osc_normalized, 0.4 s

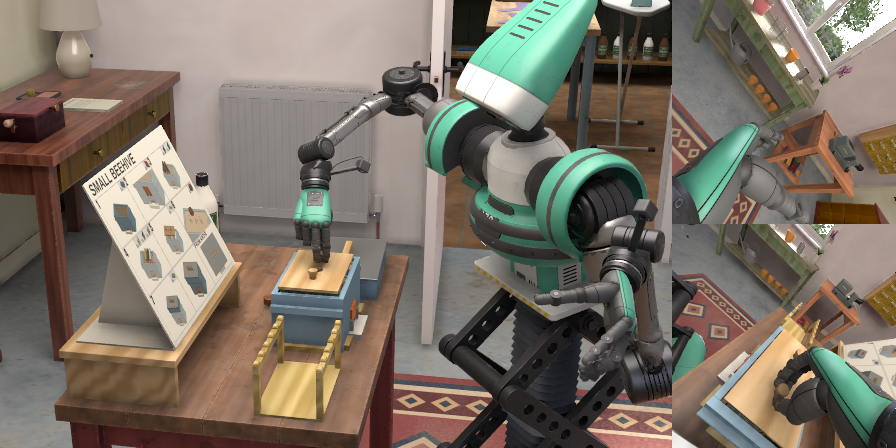R 371 -259 144, 0 2 -100, 45 89 1, 9, tips 15 34 124, 24 57 125, 6 58 125, -10 43 56, -22 42 50. L 356 537 334, 98 -5 -17, 2 -92 39, 96, tips 15 12 123, 21 -106 124, 4 -106 125, -13 -107 122, -28 -104 102. Base. Camera 1140 1511 952, -39 -85 -36, -91 41 0

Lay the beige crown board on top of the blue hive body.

[0.000, 0.000, -0.017, 0.000, 0.000, 0.000, 1.00, 0.000, 0.000, 0.000, 0.000, 0.000, 0.000, 0.000, 0.000, 0.000, 0.000, 0.000, 0.000, 0.000, 0.000, 0.000, 0.000, 0.000, 0.000, 0.000, 0.000, 0.000, -1.00, 0.000, 0.000, 0.000, 0.000, 0.000, 0.000, 0.000, 0.000, 0.000, 0.000, 0.000, 0.000, 0.000, 0.000, 0.000, 0.000, 0.000, 0.000]
